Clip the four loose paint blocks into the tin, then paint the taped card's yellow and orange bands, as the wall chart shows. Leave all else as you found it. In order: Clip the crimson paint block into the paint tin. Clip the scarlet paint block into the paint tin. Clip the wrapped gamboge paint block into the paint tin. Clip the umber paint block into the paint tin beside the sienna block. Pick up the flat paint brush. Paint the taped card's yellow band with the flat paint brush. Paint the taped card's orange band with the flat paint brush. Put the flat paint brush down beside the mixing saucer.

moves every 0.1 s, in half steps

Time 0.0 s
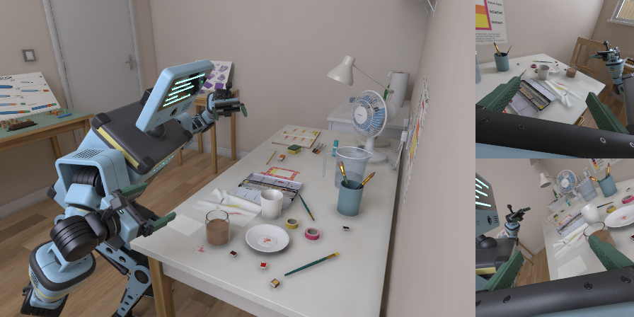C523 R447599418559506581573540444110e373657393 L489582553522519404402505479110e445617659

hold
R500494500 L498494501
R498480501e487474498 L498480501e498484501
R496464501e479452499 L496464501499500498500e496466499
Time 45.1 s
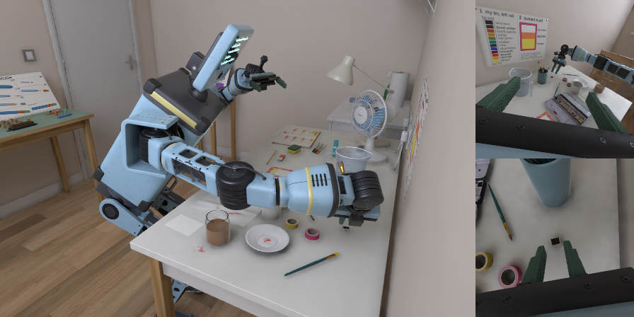C523 R580630438511582556598501480030e497588417 L532557576534519408406505466110e471588675

hold
hold
R502506512500498500500
R504514522
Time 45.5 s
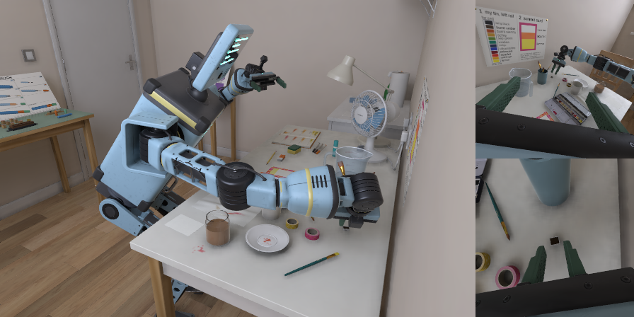C523 R580631438511582556598500480030e497589417 L532557576534519408406505466110e471588675

R507526527
R505532526500498498500
R503528516
R501520506500500500500
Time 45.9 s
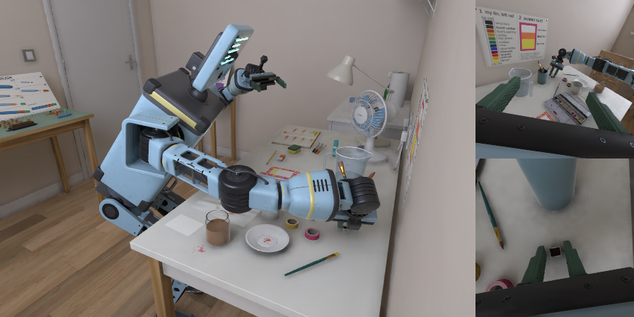C523 R581637444511582556598500482030e498592419 L532557576534519408406505466110e471588675

hold
R500504500
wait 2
R500496500500500500497
R500490500
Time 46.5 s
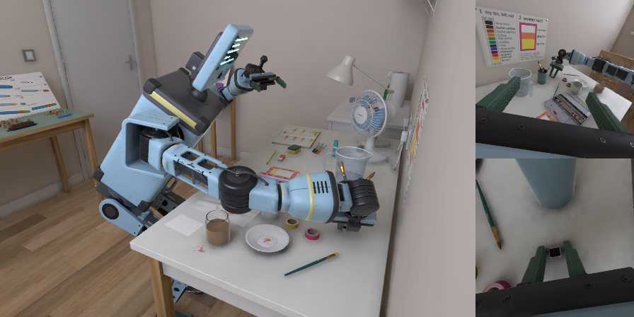C523 R581638444511582556598500481027e498592419 L532557576534519408406505466110e471588675

R500490500
R500496500500500500489
hold
hold
hold
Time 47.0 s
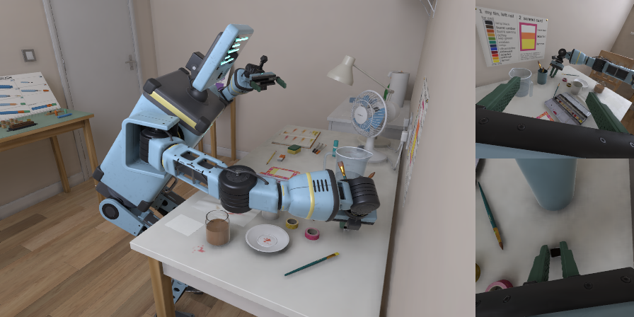C523 R581637444511582556598500481018e498592419 L532557576534519408406505466110e471588675

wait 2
R500498500
R496486503
R489472506500502500500
R474468513500510500500
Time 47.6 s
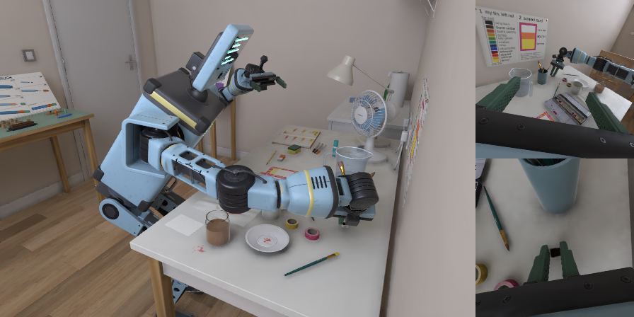C523 R579633445512582556598500480018e497591417 L532557576534519408406505466110e471588675

R461470521500518500500
R452474527500522500500
R451476533500528500500
R448482540500538502500e436482449
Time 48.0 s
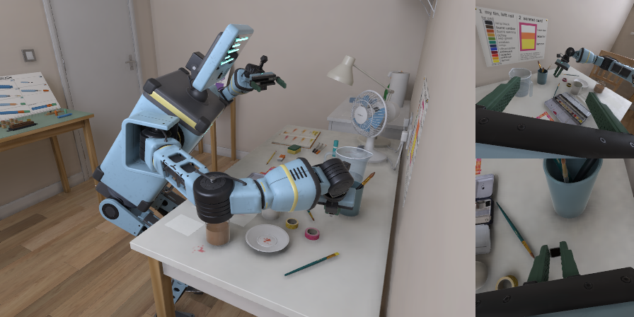C523 R569628451522582552592499461018e484590405 L532557576534519408406505466110e471588675

R446486547500544502500e437482455
R446488549500548500500e447484465
R452492549500550500500
R454494551502552500500
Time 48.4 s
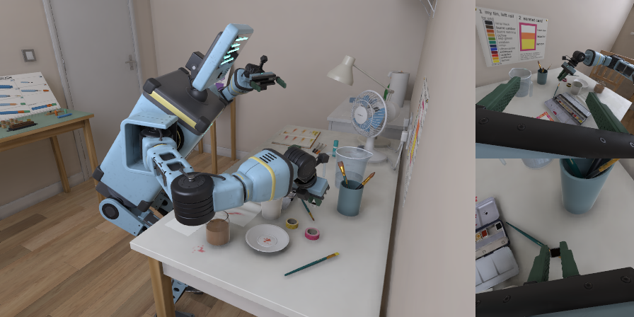C523 R559626462540582541572499431018e473586397 L532557576534519408406505466110e471588675

R457496553502552502500
R461498554502552502500
R465500553500552502500
R468500557500556500500
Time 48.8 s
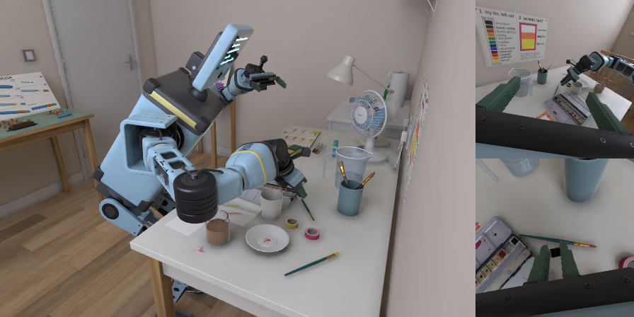C523 R550626473552582523541500409018e474585398 L532557576534519408406505466110e471588675

R468500561500560500500
R468504567500564500500
R469508573500570500500
R472510578500572500500
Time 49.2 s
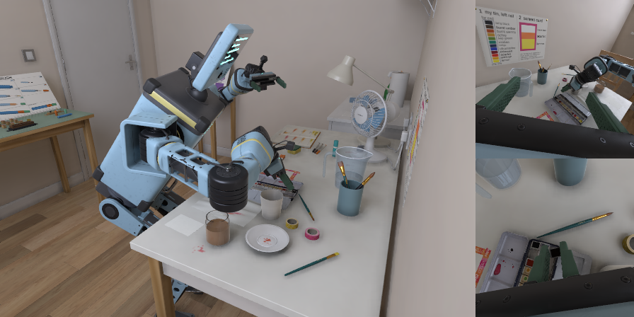C523 R543627488557582496494500400018e492587412 L532557576534519408406505466110e471588675

R474514580500568500500e602500634
R480518569500558500500e577478622
R490518547500540500500e548470585
R496516523500522500500e523478549
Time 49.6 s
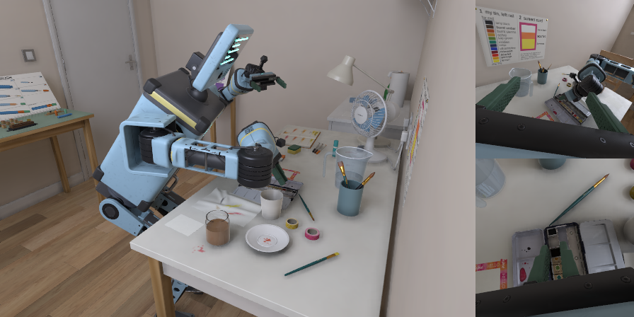C523 R540630501553582476458500409018e509584436 L532557576534519408406505466110e471588675

R498510509
hold
R500502500500500502500
hold
